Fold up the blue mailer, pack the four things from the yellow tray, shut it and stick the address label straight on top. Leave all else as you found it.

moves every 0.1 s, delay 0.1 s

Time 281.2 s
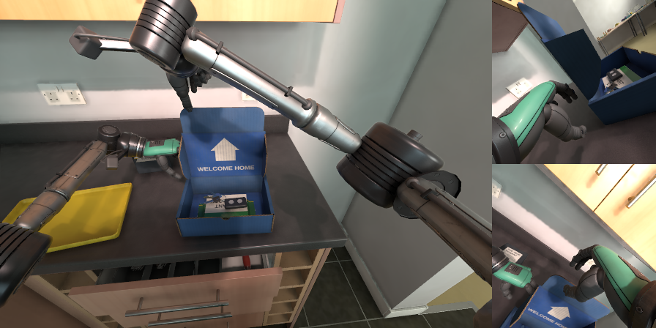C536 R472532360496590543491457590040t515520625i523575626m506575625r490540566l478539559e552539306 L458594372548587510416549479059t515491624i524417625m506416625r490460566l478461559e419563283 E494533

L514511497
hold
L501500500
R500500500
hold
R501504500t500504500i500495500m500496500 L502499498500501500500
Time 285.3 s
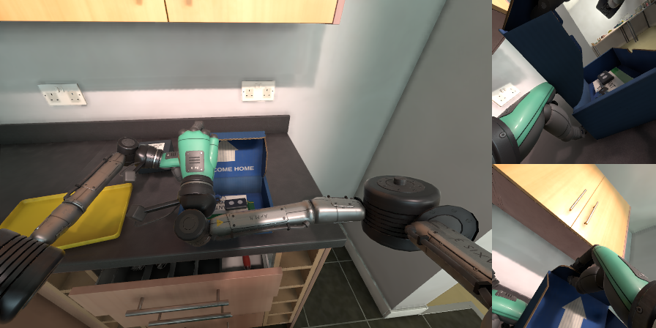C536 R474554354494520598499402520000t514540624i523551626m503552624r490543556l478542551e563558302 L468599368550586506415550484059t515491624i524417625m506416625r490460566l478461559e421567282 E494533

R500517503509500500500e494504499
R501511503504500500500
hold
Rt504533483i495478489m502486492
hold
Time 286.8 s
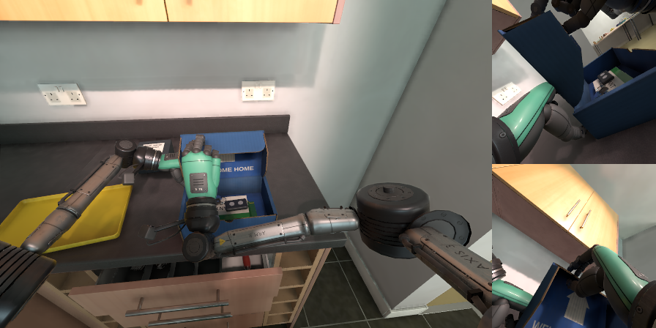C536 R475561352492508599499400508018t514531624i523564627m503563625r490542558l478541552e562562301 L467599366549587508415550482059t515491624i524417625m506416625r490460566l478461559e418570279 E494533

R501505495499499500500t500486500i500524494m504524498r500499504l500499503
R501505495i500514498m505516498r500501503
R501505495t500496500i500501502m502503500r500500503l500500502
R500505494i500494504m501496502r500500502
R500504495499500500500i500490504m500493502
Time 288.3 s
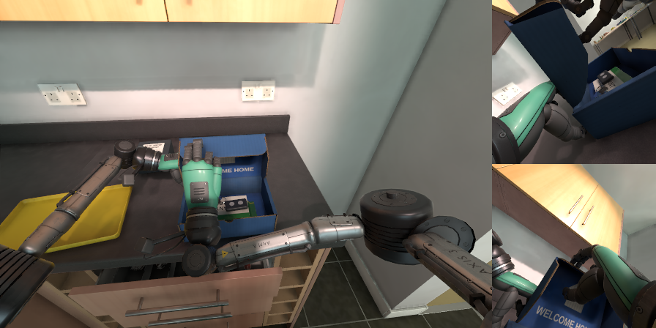C536 R475564347491518598498402518050t515514624i524578626m507580625r490540566l479539559e564564300 L467599366549587509415550482059t515491624i524417625m506416625r490460566l478461559e417570278 E494533

R500487498484500498500i499495499m500502500e504492503
R500487498483500498500i499496499m500501500e503494502
R499485499483500498500i499497499m500499500e501493502
R499485501483500498500i500499499m500499500e500493503
R500485502483500498500e498492503
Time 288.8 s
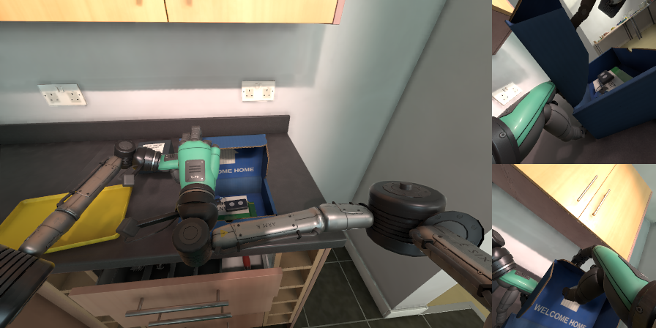C536 R475558346492545589496411545048t515514624i523575625m506580625r490540566l479539559e566560301 L467600366549587509415550482059t515491624i524417625m506416625r490460566l478461559e417570278 E494533

R500484503483500498500i500501500e497492503
R499485503485500499500e496492503
R500490502488500499500i500503501
R500491501491500499500
R501489501492500499500i500502500
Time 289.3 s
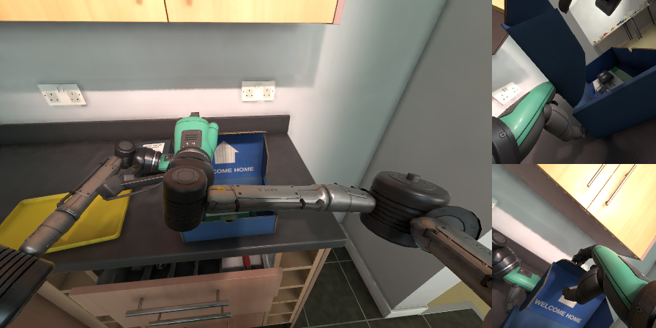C536 R475553346493567574494425566049t515514624i523578625m506580625r490540566l479539559e564557302 L467600366549587509415550482059t515491624i524417625m506416625r490460566l478461559e418570278 E494533

R501483501489500499500
R501477501484500498500
R501473501481501498500
R501473501480500498500e485477506
R500479508480500498500e490469506
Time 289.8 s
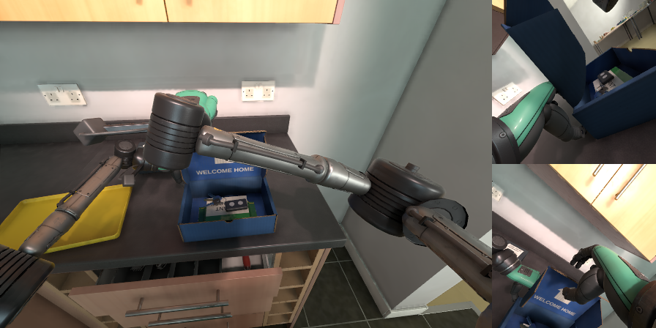C536 R476544346495583555493445583050t515514624i523579625m506580625r490540566l479539559e560552304 L467599366549587509415550482059t515491624i524417625m506416625r490460566l478461559e417570278 E494533

R499485518480500498500e493464505
R498493526480500498500e494463504
R497499529480500498500e493467502
R498505528483500498500e494476500
R498508523488500499500e494486499
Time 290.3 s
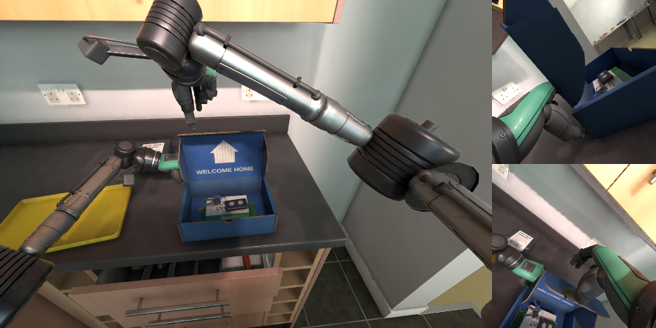C536 R475539355498598522491478597050t515514624i523579625m506580625r490540566l479539559e555535306 L467600366549587509415550482059t515491624i524417625m506416625r490460566l478461559e417571278 E494533

R499509514494500500500e496495500
R500505505498500500500
hold
hold
R500500500
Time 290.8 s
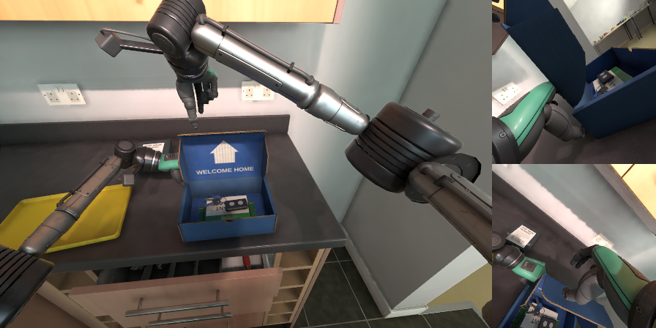C536 R474542360499599514491486599050t515514624i523579625m506580625r490540566l479539559e553532306 L467599366549587509415550482059t515491624i524417625m506416625r490460566l478461559e417570278 E494533

R500502500
R500507498500499500500
R501512494500497500500
R503514485
R504515477
R504515472
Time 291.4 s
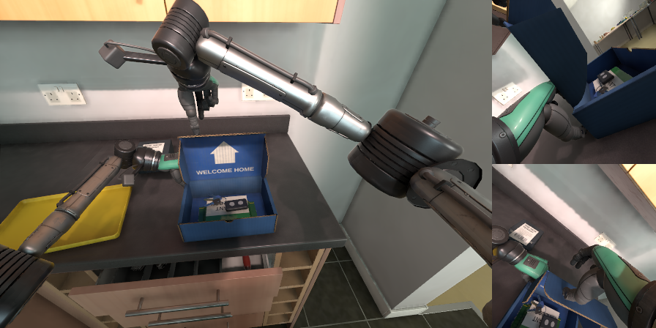C536 R475546357498599514488486598050t515515624i523579625m506580625r490540566l479539559e556535306 L467599366549587509415550482059t515491624i524417625m506416625r490460566l478461559e417570278 E494533

R503516472
R503518473502500500500
R503521474504500501500 L500500499500499500500
R504524475508500501500t500498501e513513498 L501499498500498500500
R504526476510500501500t499497501e513513497 L501499497500498500500
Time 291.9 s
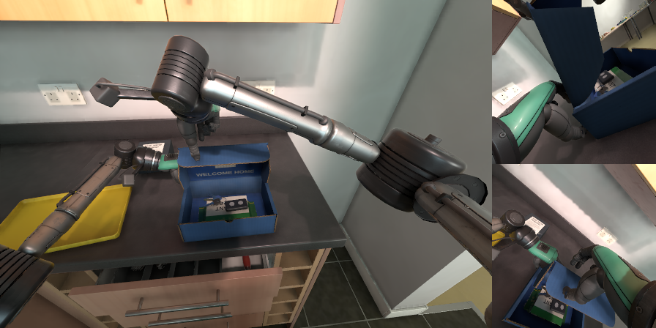C536 R476555344498598518488482598048t515516624i523579625m506580625r490540566l479539559e561541306 L467599366549587509415550481059t515491624i524417625m506416625r490460566l478461559e417571278 E494533

R503528478510500501500e511513497 L501499497500498500500
R502528482508500501500 L501500497500498500500
R502526489505500500500 L501501498500498500500
R501521494503500500500 L500500499500498500500
R500513498 L501500498500498500500t501499501
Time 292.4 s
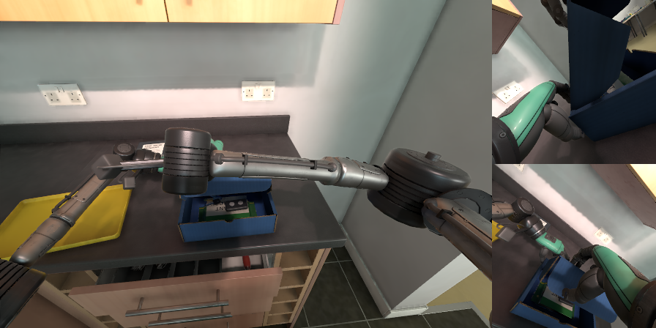C536 R478568335496595532489468594052t515512625i523579625m506580625r490540566l479539559e566548304 L468599365549587511416550478059t514490624i524417625m506416625r490460566l478461559e415573276 E494533

Rt500506499i500498500m500497499
Rt501509499i500496500m500496499r500500498l500500498
Rr500500497
Ri500496500m500496500l500500497 Lt503498500
Rt500507500i500496500m500496500r500501498 Lt504498500
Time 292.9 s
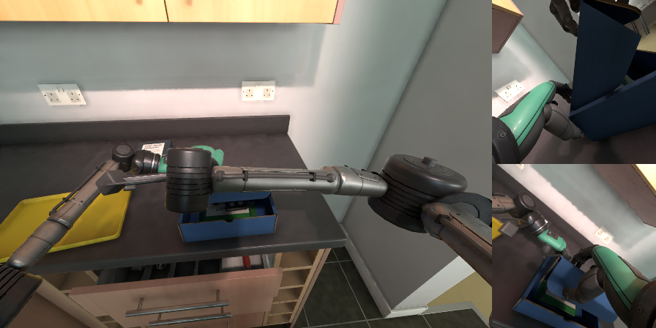C536 R478571334496594533489467594049t515514624i524578625m506579625r490540564l479539558e566550304 L468599364548587512416550477059t513491625i524417625m506416625r490460566l478461559e414573274 E494533

Rr500501497l500501498
R500505500t500505500l501501498 Lt505499500
R500511500500499500500t500503500i500498500m500498500r500501498
R500517499502499500500t500502500i500499500m500499500r500500499 Lt505499500
R501519498505500501500r500500501l500500501
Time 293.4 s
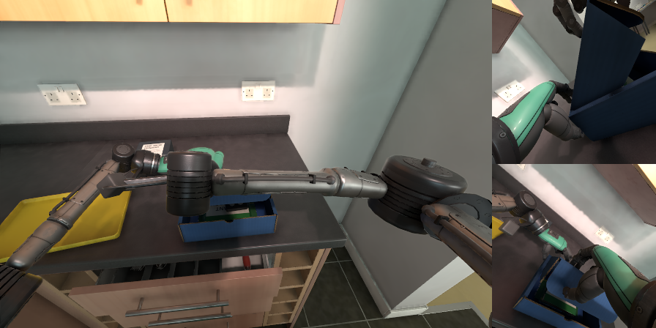C536 R478572334496594533489466594046t515515625i524576625m506576625r490541560l479540555e567551304 L468599364548587512416550477058t514490624i524417625m506416625r490460566l478461559e414573274 E494533

R501517497507500501500t501502500
R501513498506500501500i500500499m500501500r500500502l500499502 Lt505499500
R501509499504500500500
Rr500499502l500499502
Ri500500501 Lt506499500
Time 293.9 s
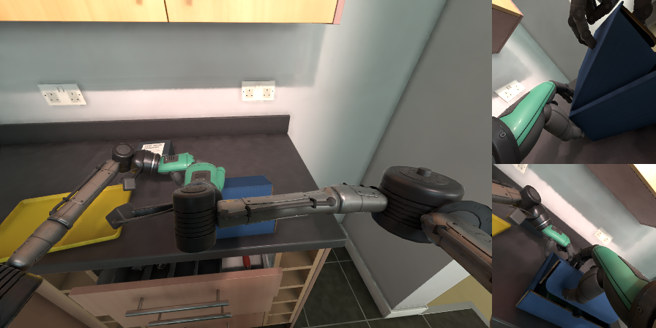C536 R478579332495591541489458590050t515513625i524577625m506577625r490541562l479540556e568554303 L468599364548587512416550477058t514490624i524417625m506416625r490460566l478461559e414573275 E494533

Rt500503499m500499500
Rr500500501
Lt505499501
R500501502501500500500
R500503501503500500500l501500501
R500506501504500501500e501499500
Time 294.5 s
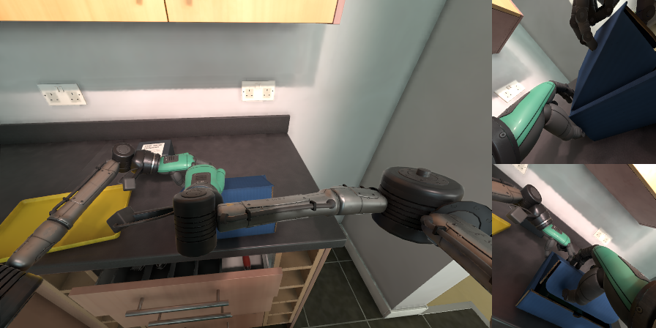C536 R478580332495590543489457590051t515512624i524578626m506577625r490540564l478539558e568554302 L468599364548587512416550477059t516490625i524417625m506416625r490460566l478461559e414573275 E494533

R500509500506500501500
R501509499508500501500 Lt504498500
R501509498508500501500
R500507498506500501500
R500504500
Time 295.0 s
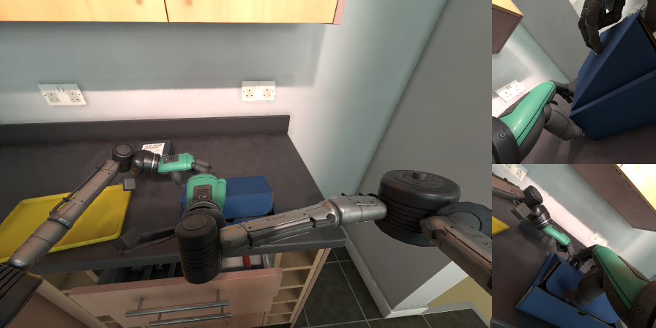C536 R478583331493585552489447584051t515512624i524578626m506577625r490540564l479539558e568556302 L468600364548587512416550477058t516490625i524417625m506416625r490460566l478461559e414573275 E494533

R500502501502500500500
Lt503499500
hold
hold
R501499497498500500500
R502499491496500499500
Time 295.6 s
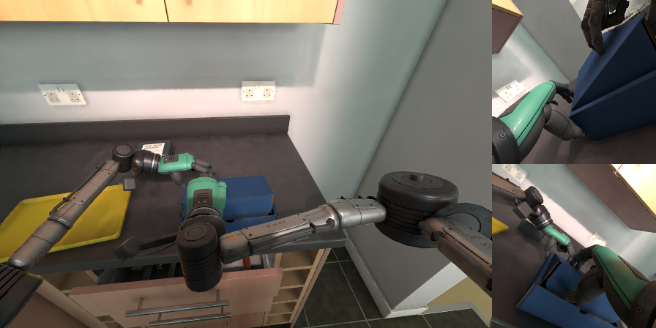C536 R478584331493584554489445583051t514512624i524578626m506577625r490540564l479539558e568556302 L468600364548587512416550477058t515490624i524417625m506416625r490460566l478461559e414573275 E494533

R502498485494500499500
R502498481493500499500
R501505485492501499500 Lt498500500
R499514493492500499500t500499501i500501500m500500499r500500502l500500501e497504499 Lt497501500
R498520499494500499500
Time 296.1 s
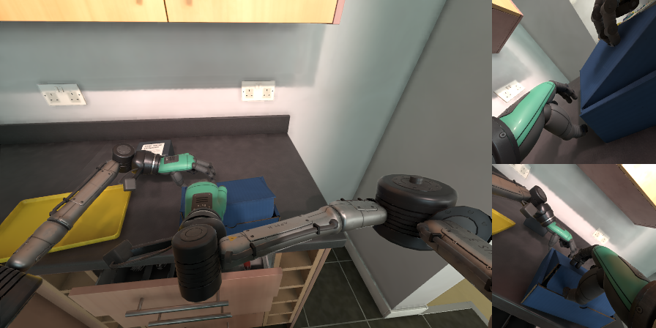C536 R479584324494589545489454588049t515515624i524578626m506579626r490540564l479539558e568558301 L468600364548587512416550477057t518489625i524417625m506416625r490460566l478461559e414574274 E494533

R499520500i500501499
R500518499m500500501
R500515499
R500511499
R500505500
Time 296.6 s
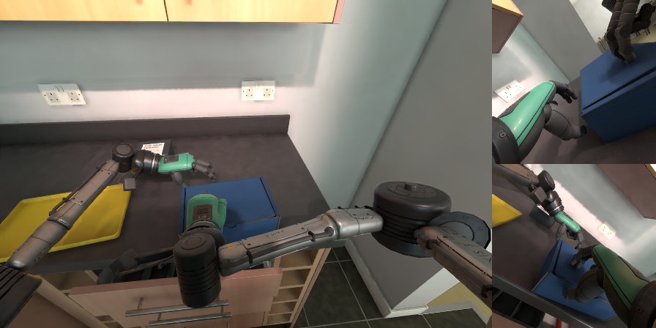C536 R478593323495591541489459590051t515514625i524579625m506580625r490540566l479539559e568561300 L468599364548587512416550477058t516490625i524417625m506416625r490460566l478461559e414573274 E494533

Ri500500501
hold
Rm500498500
Rt500504499i500496499m500496500 L499498501t499496500i500504500m500504500
Rt500510499i500491499m500491500 L496490504t499491500i500510500m500510500
Rt500512500i500488500m500488500 L491481505500498500500t500489500i500512500m500512500
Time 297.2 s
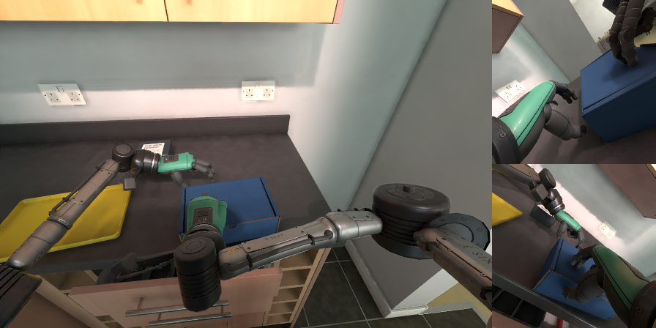C536 R478594323495591541489458590048t515516624i524577625m506580625r490540566l479539559e568561300 L468599364549587512416550477054t515488625i524419625m506419625r490460566l478461559e414573274 E494533

Rt500499500m500488500 L483471502500496502500t500489500i500511500m500511500
Ri500494500m500487499 L474466496501492505500t500497500i500505500m500505500
Ri499493499m500492499 L466464487501488507500t500496500i500503500m500503500
R500502499498500499500m500492498 L462468479501485508500t500496499i499502500m500503499e455489466
R500494497m500492499 L462469476501483509500t500499500i499500500m500501500
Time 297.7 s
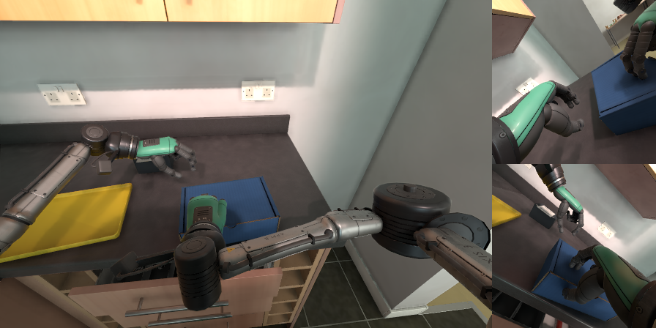C536 R478593323494591542489458590045t515514625i524572626m507576627r490540566l479539559e568561300 L456584362540590519417544466030t515476625i524431625m506431625r490460566l478461559e405570270 E494533

R501484497 L463469476501483509500t500499500
R503472497499499500500t500503500i500498500m500497500e501487504 L464470476501483509500
R508468499499496499500t501518497i499493498m499494497r500500498l500500499e510483504 L466473477501483508500i501500500
R519473506497491498500t500504500i500499500m500498500r499500500l500500501e532482499 L474480479501482504500
R529482513495485498500t500504500l500500501e553484490 L483488482501482500500
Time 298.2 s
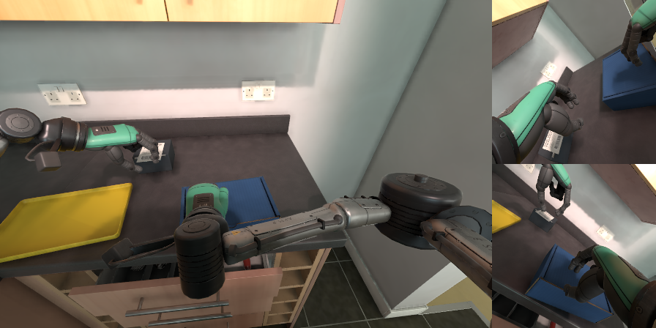C536 R481583322494592539485460590025t515525623i523563624m506565624r490540565l479539559e569557302 L437569351518594530425533443028t515475625i524431625m506432625r490460566l478461559e385560251 E494533

R535489517495482497500t500501501i501503501r500500501e564482483 L491495484501482497500
R536491517495481497500 L494498485501482495500
R535492517494481497500t500507499i500497499m500496499r500500499l500500499 L495499485501481495500
R534492517494481498500t500502500i500501500m499500500r500500499 L494498486501481495500
R534492517494481498500i500501500m500501500r500499500 L495499486501481495500
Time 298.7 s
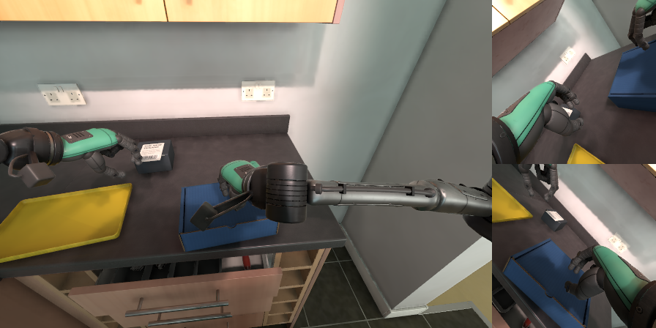C536 R497578330489596527455471584021t515528624i524564625m507564625r490540566l478539560e597548293 L432567343513592537449538423028t515475625i524431625m506432625r490460566l478461559e377550235 E494533

R535492517494482497500r500500501 L495499486501482494500
R534492518495482497500 L496499486501482494500
R533493518495481497500 L496499487501483495500
R530495518495481497500 L497499490500486496500
R525498517496481497500 L497499493500491497500
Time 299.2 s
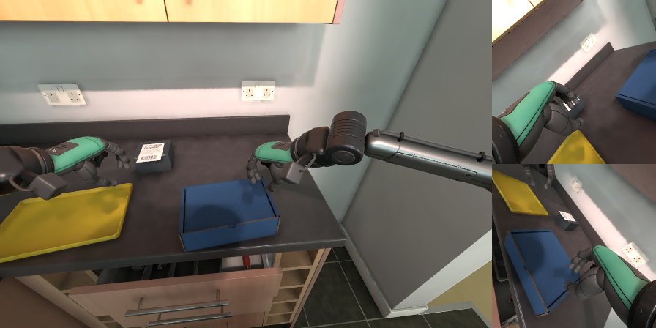C536 R515574338487598514429481567024t515528624i524566625m507566625r490540567l478539559e614541279 L429567336508590543479543413028t515475625i524431625m506432625r490460566l478461559e374538224 E494533

R519501517497480497500 L498499497500495499500
R515503516498480496500
R513505516498480496500e492500510
R512505516499480496500
R513505516499480496500
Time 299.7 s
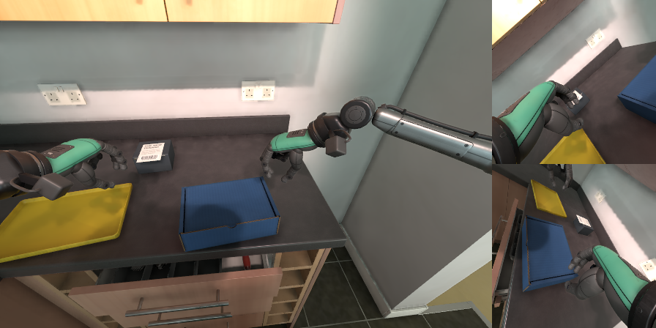C536 R524575346490599506409488540024t515528624i524566625m507566625r490540567l478539559e614540279 L429566335507590543485544411028t515475625i524431625m506432625r490460566l478461559e374535222 E494533

R513505515499480496500
R513505515499481496500
R511504515499482496500
R509503512499486497500
R506502508499491498500
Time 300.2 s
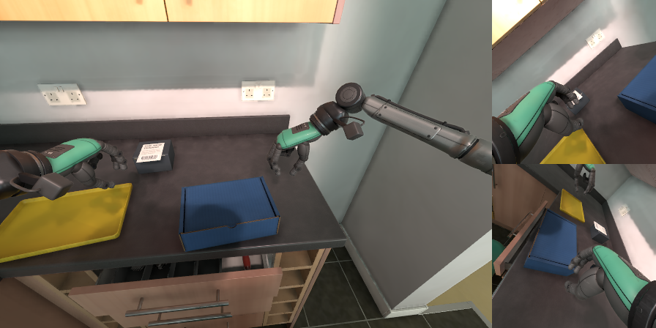C536 R530577354495600501400495509024t515528624i524566625m507566625r490540567l478539559e606542287 L429566335507590543485544411028t515475625i524431625m506432625r490460566l478461559e374535222 E494533

R503501503500496499500
hold
hold
E504501
E523505
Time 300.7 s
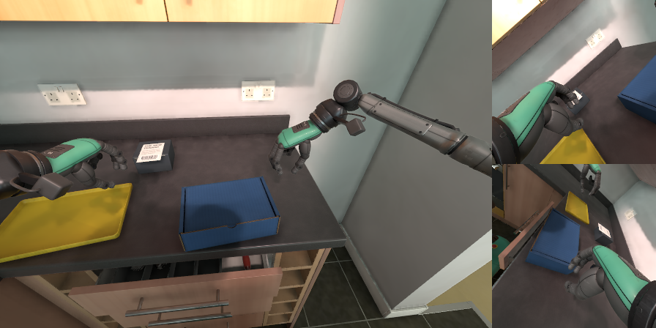C536 R532578355496600500400496503024t515528624i524566625m507566625r490540567l478539559e604542289 L429566335507590543485544411028t515475625i524431625m506432625r490460566l478461559e374535222 E494533

E552512
E578518
E588520
E574517
hold
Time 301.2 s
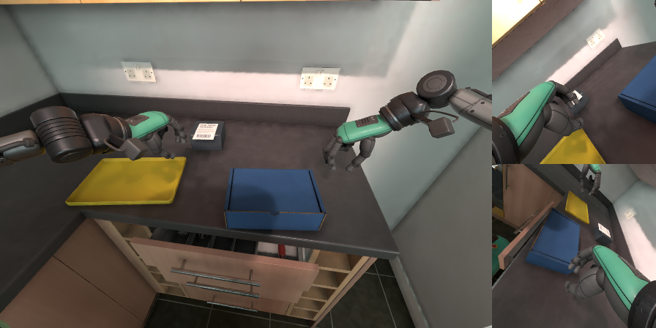C540 R568576342497600501405496532024t515528624i524566625m507566625r490540567l478539559e617541257 L464565353519590539460544420028t515475625i524431625m506432625r490460566l478461559e378533261 E511537

hold
hold
hold
hold
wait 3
L499501503500499499500
